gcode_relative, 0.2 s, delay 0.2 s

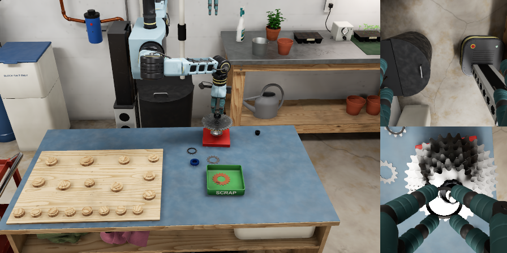R 386 -368 178, 0 -1 -100, 18 98 -1, 12, tips 20 -13 131, 19 15 131, -19 14 131, -19 -13 131. L 383 422 397, 0 0 -100, 0 -100 0, 112, tips 19 66 131, 19 -66 131, -19 -66 131, -19 66 131. Base. Camera 277 -1733 1031, -1 82 -57, 100 1 0

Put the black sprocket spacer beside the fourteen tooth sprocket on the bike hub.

T1 G91 G1 X-0.1 Y-0.4 Z-0.1 A0.0 B0.0 C0.0 S0.0
T2 G91 G1 X-0.3 Y-0.4 Z0.2
